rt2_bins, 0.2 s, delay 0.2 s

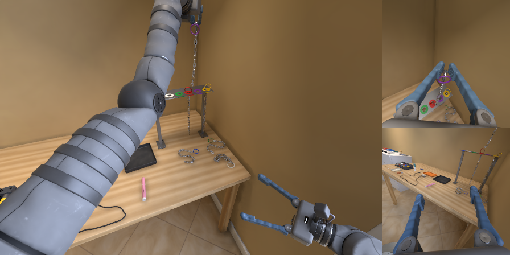R 430 -121 219, 45 88 -13, 86 -39 33, 124. L 887 156 670, 94 -10 -33, -10 -99 -1, 12. Camera 106 17 702, 79 16 -59, 20 -98 0

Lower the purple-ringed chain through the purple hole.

0 128 128 128 128 128 128 0 129 127 126 128 128 128 255
